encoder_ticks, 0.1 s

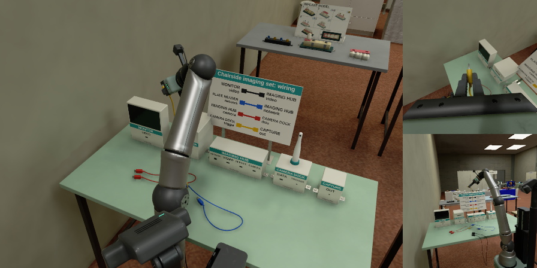R joints 55 9 -37 38 53 100 -41, 254 -388 538, 72 -30 -63, -39 -92 0, 11. Torso joints 281. Base. Camera -278 434 1071, 36 -72 -59, -90 -44 0
2675,2155,1627,2485,2651,3191,1580,11,281,0,0,2048

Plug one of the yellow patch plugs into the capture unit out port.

2723,2110,1627,2527,2763,3123,1555,5,281,0,0,2048
